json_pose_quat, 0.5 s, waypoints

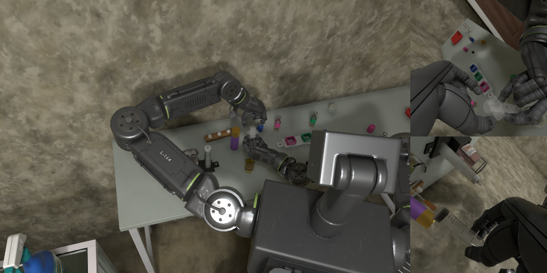R 427 185 1047, 90 43 0, -43 90 0, 15, tips 12 24 105, 19 51 105, 5 53 105, -9 36 47, -18 35 43. L 435 192 1108, 0 0 -100, -43 90 0, 23, tips 13 -14 104, 13 -65 105, 5 -36 63, -8 -33 55, -18 -33 50. Base. Camera -278 166 1902, 61 16 -78, 25 -97 0
{"right": {"position": [0.427, 0.185, 1.047], "rotation": [0.690, -0.154, 0.691, 0.155], "gripper": 0.015, "thumb": [0.012, 0.024, 0.105], "index": [0.019, 0.051, 0.105], "middle": [0.005, 0.053, 0.105], "ring": [-0.009, 0.036, 0.047], "little": [-0.018, 0.035, 0.043]}, "left": {"position": [0.435, 0.192, 1.108], "rotation": [0.001, -0.219, 0.976, -0.002], "gripper": 0.023, "thumb": [0.013, -0.014, 0.104], "index": [0.013, -0.065, 0.105], "middle": [0.005, -0.036, 0.063], "ring": [-0.008, -0.033, 0.055], "little": [-0.018, -0.033, 0.050]}, "base": [0.000, 0.000, 0.000]}

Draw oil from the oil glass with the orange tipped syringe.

{"right": {"gripper": 0.001, "thumb": [0.016, 0.047, 0.096], "index": [0.018, 0.037, 0.099], "middle": [0.004, 0.046, 0.103]}, "left": {"gripper": 0.081, "thumb": [0.013, 0.010, 0.103], "index": [0.020, -0.090, 0.104], "middle": [0.005, -0.088, 0.105], "ring": [-0.008, -0.033, 0.054]}}
